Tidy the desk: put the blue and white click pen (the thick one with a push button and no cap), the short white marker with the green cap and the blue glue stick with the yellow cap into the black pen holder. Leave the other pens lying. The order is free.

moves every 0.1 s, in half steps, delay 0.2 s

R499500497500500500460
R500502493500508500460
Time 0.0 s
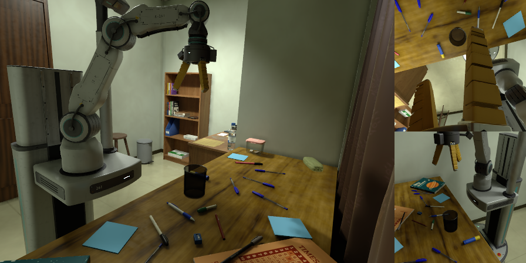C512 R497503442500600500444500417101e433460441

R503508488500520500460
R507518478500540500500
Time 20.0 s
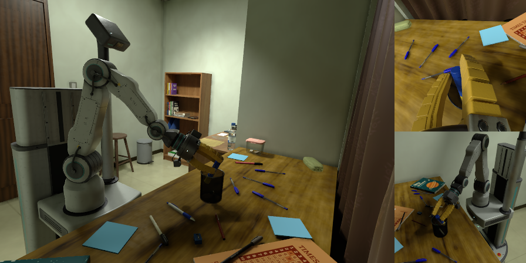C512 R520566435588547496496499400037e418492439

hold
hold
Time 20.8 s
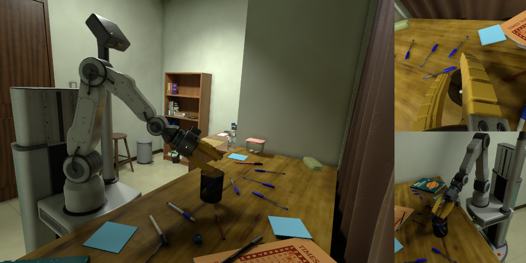C512 R518562434586551495494500400039e413491439

R464502448516524549500
R465514447519528548500
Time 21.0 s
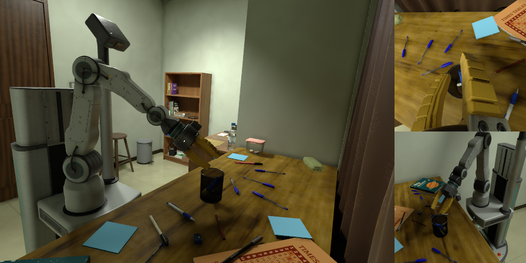C512 R515560431580559494490503401039e409490439

R466522445519530548500
R467530441519532548500
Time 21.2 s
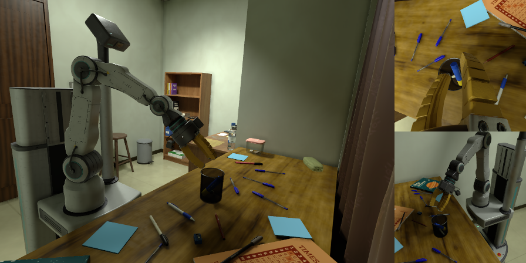C512 R511559426565576491479507403039e409490439

R465538440517534547500
R462548437518538545500
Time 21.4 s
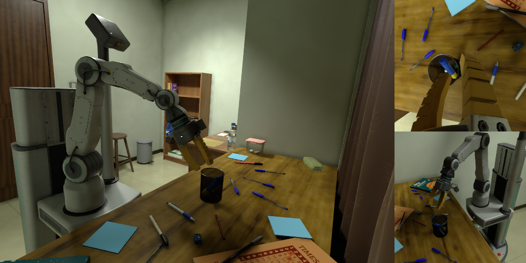C512 R507562420550586491467509406037e414491437

R462558437518540545500
R466574442517536540500
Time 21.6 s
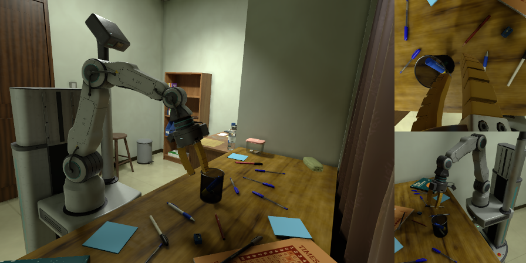C512 R504565415533594492454509412037e421493434

R472584451513532532500
R482570469507520519500
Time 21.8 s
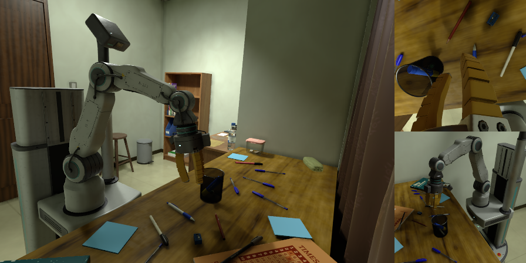C512 R501569410520598494443507418037e428496430

R490546486503508507500
R495522497
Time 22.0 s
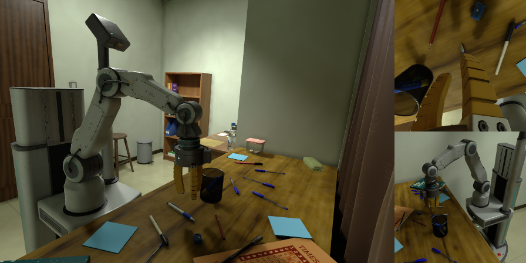C512 R497580403503600499430501429037e435500426

R498506499500500500500
R500500500
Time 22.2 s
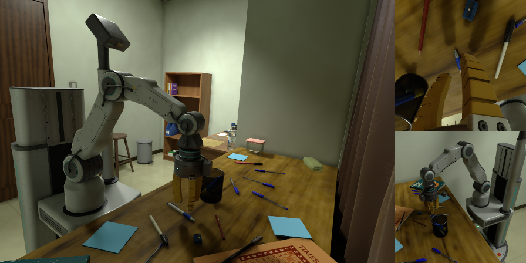C512 R496586401500600500428500431037e438501424

hold
hold
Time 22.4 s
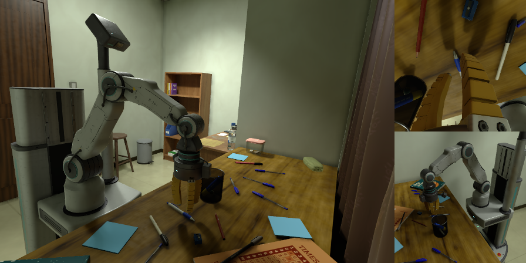C512 R495587401500600500427500431037e438502424

hold
R498520499500498500500
R500540500500496500500
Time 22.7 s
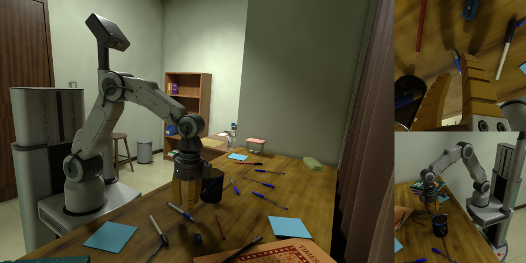C512 R496587402500600500427500431037e438502424

R500546500
R500538500500498500500
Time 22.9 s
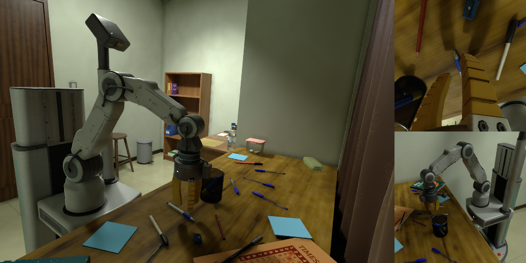C512 R495588402500600500428500431037e439502424

R498526499
R498518499
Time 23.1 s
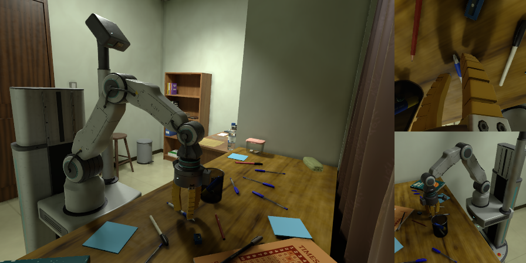C512 R496593402499600500429500430037e440503423

hold
hold
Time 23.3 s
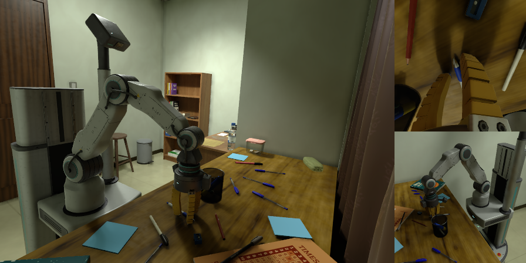C512 R496596402499600500429500430037e441504423

R498504499500500500490
R498504499500500500490
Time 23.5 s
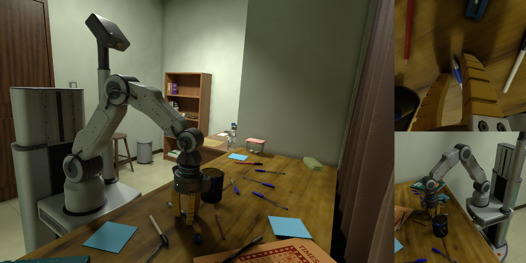C512 R496597402500600500429500430037e442504423

R498504499500500500490
hold
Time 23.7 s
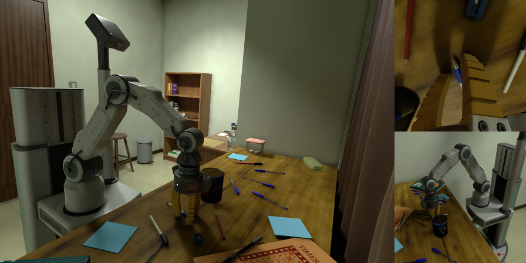C512 R496597402500600500429500430037e442504423

R499504497500500500480
hold
